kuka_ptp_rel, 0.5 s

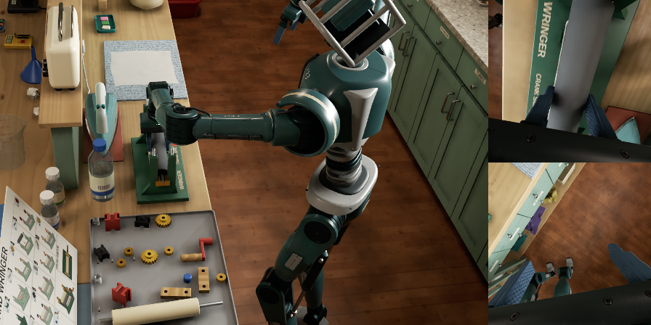R joints 132 75 -106 130 -78 93 -125, 357 -288 1193, 26 1 -96, 0 -100 -1, 110. L joints 91 39 -109 86 -88 73 -3, 513 218 957, -1 0 -100, 76 65 -1, 45. Torso joints 484. Base. Camera -415 1521 2286, 33 -68 -65, -86 -50 9

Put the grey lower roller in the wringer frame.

R: PTP_REL {A1 -0.10, A2 0.01, A3 -0.07, A4 -0.14, A5 -0.08, A6 -0.07, A7 -0.16}
L: PTP_REL {A1 -0.62, A2 -1.06, A3 0.10, A4 -1.20, A5 -0.07, A6 -0.40, A7 -0.52}
L: GRIP(32.6)
